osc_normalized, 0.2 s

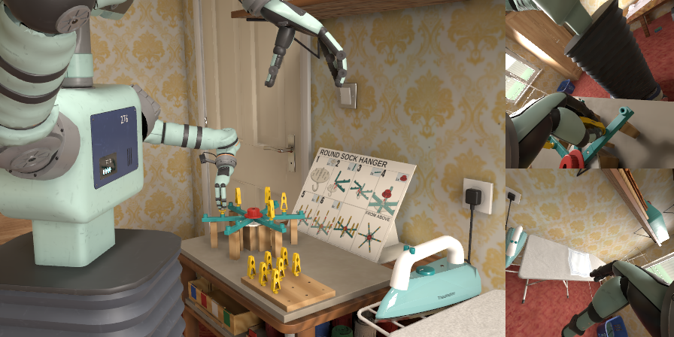R 452 -147 538, 0 0 -100, 100 0 0, 81, tips 13 -10 103, 18 89 104, 3 90 105. L 130 541 150, 0 0 -100, -17 99 -1, 7, tips 13 -29 104, 18 -49 104, 3 -48 105. Base. Camera 534 -905 567, -20 96 -20, 98 20 -3

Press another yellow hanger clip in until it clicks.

[-0.003, -0.009, 0.000, 0.000, 0.000, 0.000, -1.00, 0.000, 0.000, 0.000, 0.000, 0.000, 0.000, 0.000, 0.000, 0.000, -0.002, -0.006, -0.042, 0.000, 0.000, 0.000, 1.00, 0.000, 0.000, 0.000, 0.000, 0.000, 0.000, 0.000, 0.000, 0.000, 0.000, 0.000, 0.000]
